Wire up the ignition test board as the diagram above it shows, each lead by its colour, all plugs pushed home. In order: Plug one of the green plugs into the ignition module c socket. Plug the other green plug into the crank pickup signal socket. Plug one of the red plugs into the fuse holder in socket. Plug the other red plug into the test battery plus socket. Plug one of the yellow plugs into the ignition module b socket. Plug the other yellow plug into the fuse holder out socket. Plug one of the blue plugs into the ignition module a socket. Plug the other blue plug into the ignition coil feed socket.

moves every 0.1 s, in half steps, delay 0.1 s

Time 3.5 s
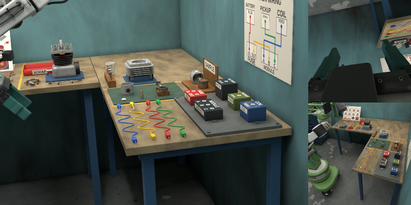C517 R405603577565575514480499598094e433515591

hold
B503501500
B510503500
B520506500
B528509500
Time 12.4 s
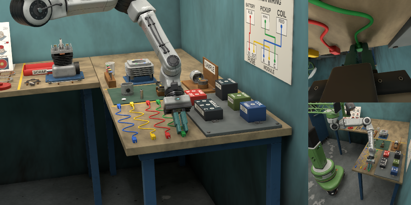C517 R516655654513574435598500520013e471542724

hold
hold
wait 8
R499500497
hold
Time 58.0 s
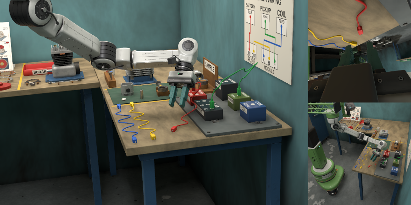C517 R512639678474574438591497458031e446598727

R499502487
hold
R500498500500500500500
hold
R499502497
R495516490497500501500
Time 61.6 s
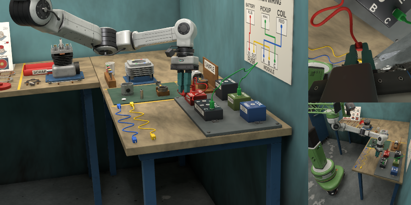C517 R521630696494597475584491447013e447585736

R532484568530508479500
R532484568529508478500
R535484568530510476500e492468523
R538484567531508477500e493466522
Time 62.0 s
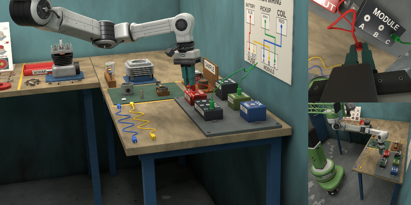C517 R528627710509600496579490439013e446579740

R542486568530508479500
R546488565530508479500
R551492564531508477500
R556494560530508476500
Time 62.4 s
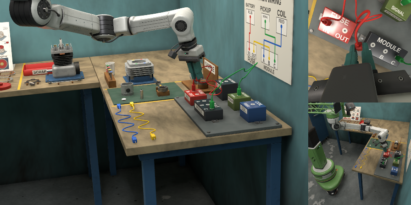C517 R538624725525595517574493433013e445573744

R563496562530510476500e510484499
R565496561531508477500
R570498562530508479500
R572502561527508480500
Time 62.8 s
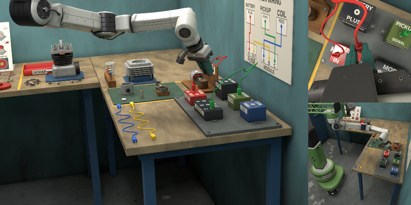C517 R551624738541584535568497427013e447570743

R569508559521506482500
R562514552515504488500e531498475
R548516540509502494500
R534514529
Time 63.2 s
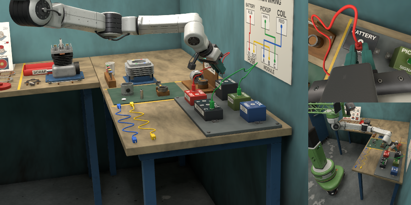C517 R565626750551574544565500424013e453570739

R516510515
hold
hold
hold
hold
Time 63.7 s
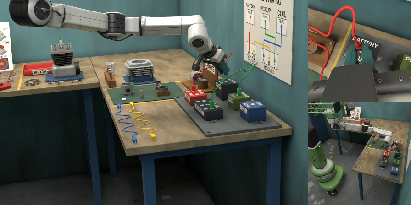C517 R568627752551573545565500424013e456570736

R501510498
R501520498
R499522497
R498518499
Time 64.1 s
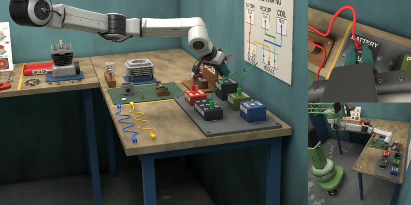C517 R568630752551573545565500424013e457571735

R498516499498500499500
R498516499
R498514499
R498508499499500502500
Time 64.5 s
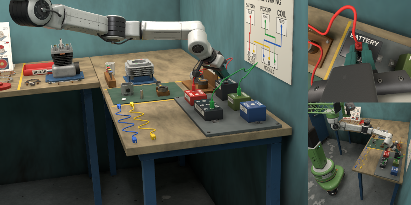C517 R568633752552573544565499424013e456573734

hold
hold
R498516499498500503500
R497528498497500505500
R495536497496500507500
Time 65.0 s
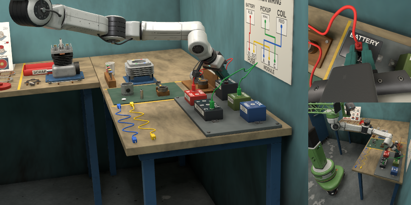C517 R568634752552573544565500424013e456573734

R492536497496500507500
R492538497493500507500
hold
R494526498496500507500
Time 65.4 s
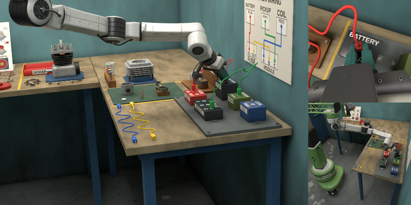C517 R568635752552573544565500424013e456574733

R497514498497500505500e504496498
R498506499498500503500
R500498500499500502500
R500496500
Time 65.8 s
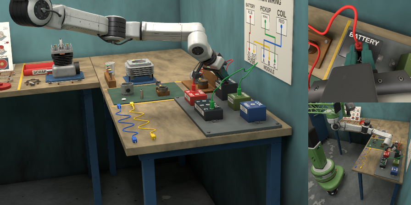C517 R568635752552573544565500424013e456573734

hold
hold
R500496500501500498518
hold
hold
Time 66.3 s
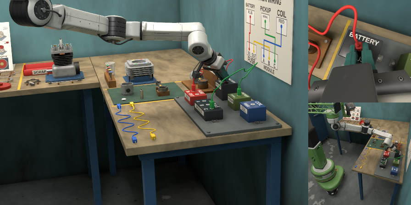C517 R568635752552573544565500424013e456573734

hold
hold
hold
hold
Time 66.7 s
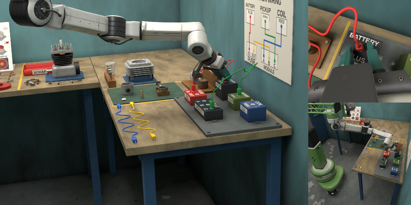C517 R568634752552573544565500424031e456573734

hold
R489480491
R477458480499498502500
R461436468496498502500
R448432455492496502500e468476539
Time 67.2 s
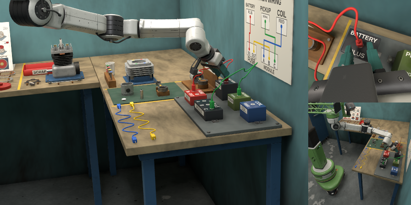C517 R565628749552573544565500424031e454572737

R434448441482490505500e466482535
R426474431475484510500e470498524
R422492428469482511500e473514516
R424500430468480513500e476518511
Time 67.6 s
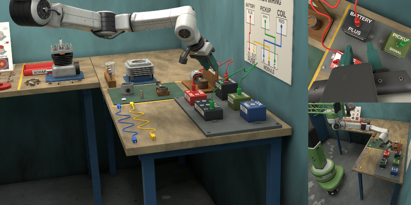C517 R551619737545581537571492430031e447569744

R427506429466480512500e477522506
R428510430466480512500e479528503
R430512431466480512500e478532500
R435514432466480512500
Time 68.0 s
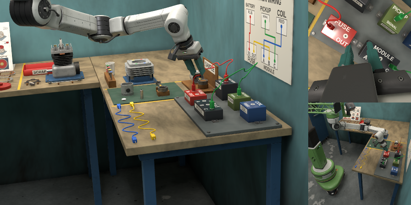C517 R536621722534591523581483444031e442574746

R440514430466480512500
R442518432466480512500
R445520434466482512500
R449522436468482513500e477544488
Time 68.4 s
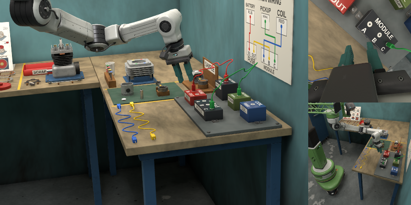C517 R523624708525597504589479461031e437583744

R451522435468482513500e478544486
R452522438466480512500e473550483
R453522436467480510500
R453522436467482510500
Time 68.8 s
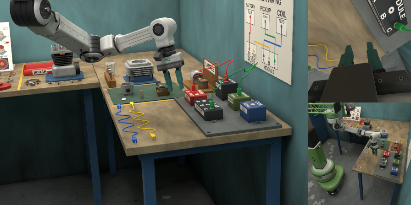C517 R513629695518597484595479479031e432593741

R455522437467482510500
R455522437466482512500
R455520437468482513500
R455520437469482511500e452556460
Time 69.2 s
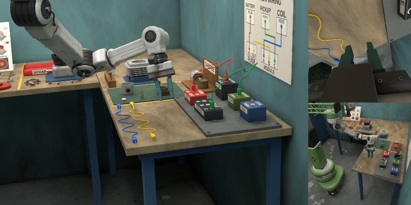C517 R503633681514592463599484496031e424606734

R455522437469480511500e447556454
R455520437467480510500e444558447
R458518440469482511500e444556440
R461516446472484510500e446550436
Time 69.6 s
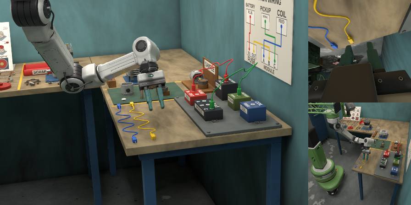C517 R493638668514582445599492514031e413618724

R471512457478488508500e456538446
R481508471485492505500
R490504486492496502500
hold
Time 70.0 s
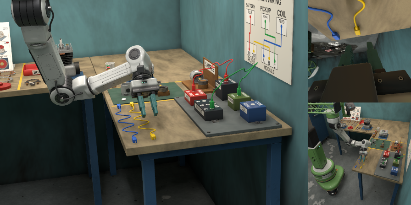C517 R488640660515575435597499522031e404627713

hold
R500500500
R499502497
R503516488
R505530477500502500500
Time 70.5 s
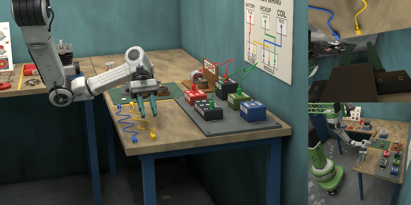C517 R488640660515574435597499522031e403627712

R508542469
R506548468501502503500
R505542474
R504532483
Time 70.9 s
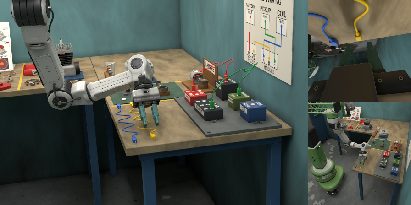C517 R489648654514574434598500521031e403629707

R504526491
R503522492
R500514496
hold
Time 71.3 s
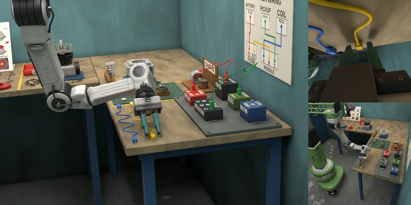C517 R490655652514574434598501521031e403630705

hold
R500498500500502500468
hold
hold
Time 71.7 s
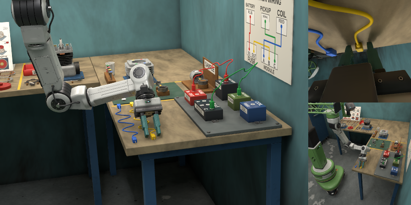C517 R490655651513574434598501521031e403630704

hold
hold
hold
hold
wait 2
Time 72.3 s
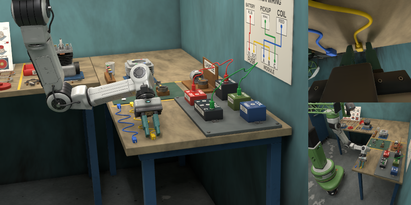C517 R490655651513574434598501520023e403630705

hold
hold
hold
R503480507505504496500
R510456514513508491500e529480540
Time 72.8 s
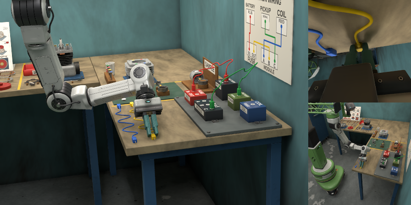C517 R490655651513574434598501520013e403630705

R516436522519514489500
R523428527525518487500
R527432529526520486500
R527444529527520484500
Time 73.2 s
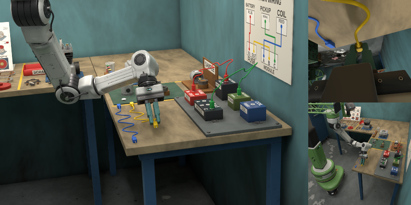C517 R493644656513582444599492510013e412624715

R525462531527520484500
R527476532527520484500
R528488530527520484500e538456537
R528494530529520485500
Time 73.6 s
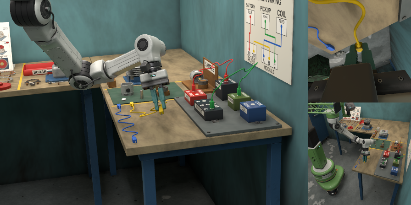C517 R499635662515590458598480493013e424614725

R527498532529520485500
R527498532529520485500
R529498533527520484500
R529498533527522484500
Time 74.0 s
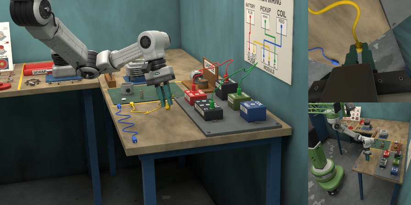C517 R505634669521595475593473474013e430606731

R530498531529522485500
R528496530529520485500
R528496530529520485500
R528496530527520484500e513464520
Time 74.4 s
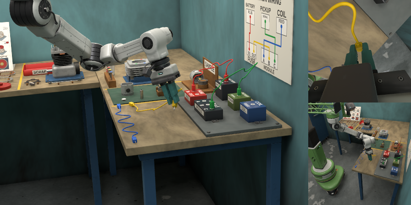C517 R511634675528595490584470454013e435599734

R530496531527520484500
R530494531528520482500
R529494528529520485500
R529494528529520485500
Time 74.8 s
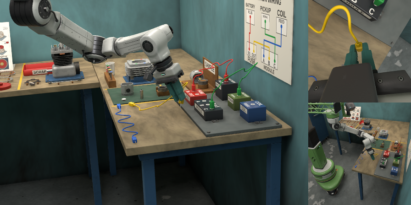C517 R517633682539592505572472436013e437593738

R528494530529520485500
R528494530527522484500
R531492529527522484500
R532492528529520485500e507470514
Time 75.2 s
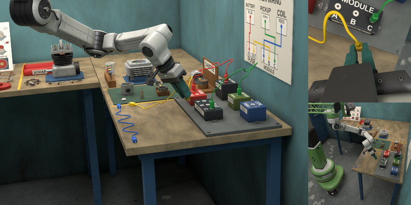C517 R523632688551585516558480421013e438587741

R534494529529520485500e509470513
R538496529527520484500e505476510
R547504530523518486500e507484504
R554508527519514489500e514486497
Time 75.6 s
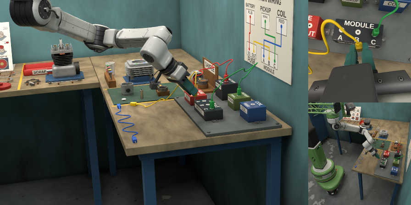C517 R531631694563574524544491411013e440582743

R551510521515510491500
R540510516512508493500
R522506510
R508500503
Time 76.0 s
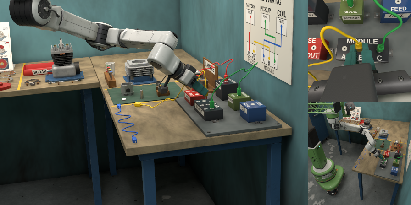C517 R541633699569567527536500407013e443580742

hold
hold
hold
hold
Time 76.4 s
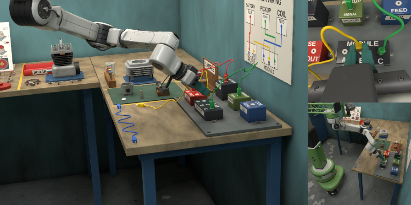C517 R542633699570566526536500407013e443580742

hold
hold
hold
hold
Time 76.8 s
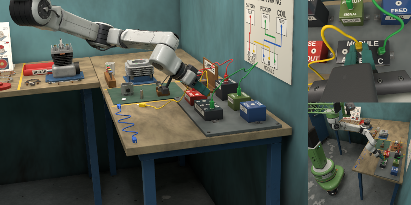C517 R542633699570566526536500407013e443580742

hold
hold
R500500500
R500506500
R500514500
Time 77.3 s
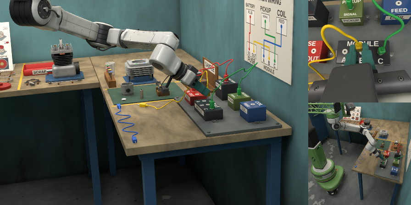C517 R542633700570566527536500407013e443580742

R501518498
R499518497
R498518499
R499518502
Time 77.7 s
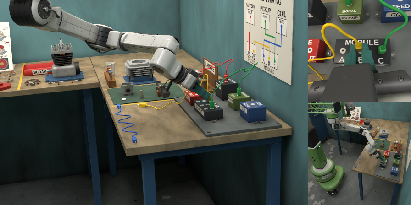C517 R542637699570567526536500407013e443582741

R499518502499500502500
R500516500e504500498
R500512500501500503500
hold
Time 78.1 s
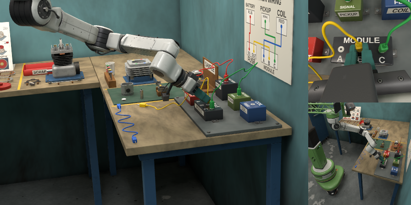C517 R542640699570567526536500407013e442583741

hold
hold
R498514499
R497522501498500503500
R497528501497500508500
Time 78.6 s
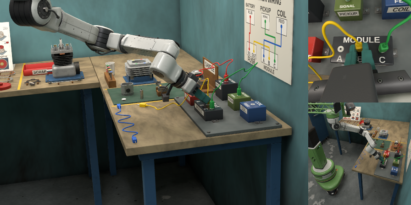C517 R542641699570567526535500406013e443583740

R497530501496500509500
R497532501
hold
R497522501497500508500
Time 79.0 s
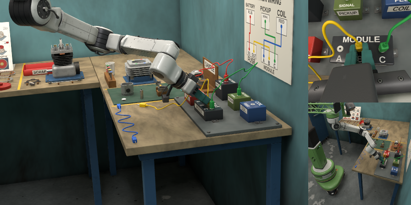C517 R542642699570567526535500406013e442584740

R497512501500500504500
R500504500501500503500
R500498500499498502500
hold
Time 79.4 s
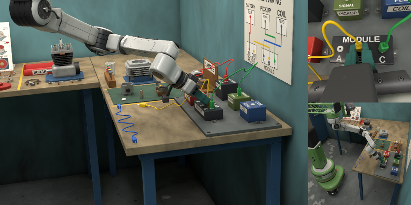C517 R542642699570567526535500406013e442585740

R500496500500500500500
hold
hold
R500496500501500498518
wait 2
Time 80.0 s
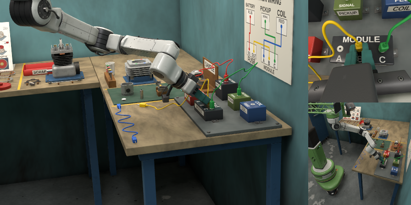C517 R542642699570567526535500406013e442584740

R500496500500500500500
hold
hold
hold
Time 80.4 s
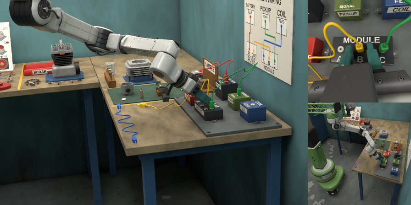C517 R542641699570567526535500406031e442584740

hold
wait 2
R491482496503504507500e506476509
R479458491506510513500e510456518
R469432489509514520500e514436523
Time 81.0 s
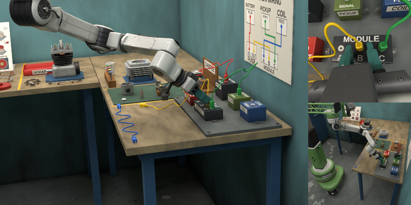C517 R541639699568569526533502406031e443583741

R463420488508518524500e514424523
R459420490510520528500
R458434495512520529500
R460458503512522529500
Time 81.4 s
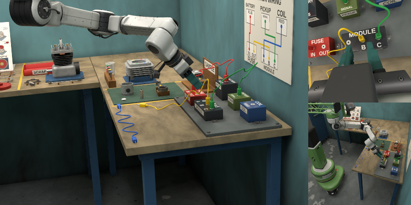C517 R533623697558578523519514403031e445568746

R462478511511522531500
R461496520511520531500
R460506522509520530500
R462510523510522528500e495470508
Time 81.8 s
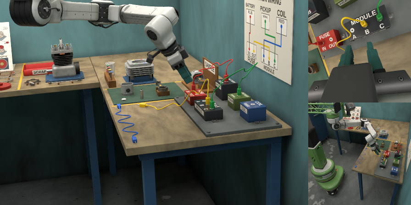C517 R525620699544587522500524403031e445558748

R460508524512522529500
R460508524512520529500
R462508526509520530500
R463508524509522530500
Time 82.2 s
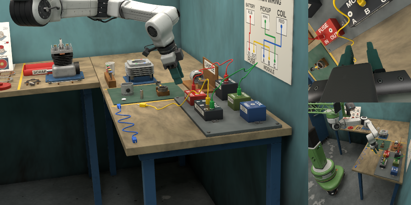C517 R517621704528593523480530407031e444552750

R462506526512522529500
R460508524512520529500
R460508524512520529500
R462506526512520529500
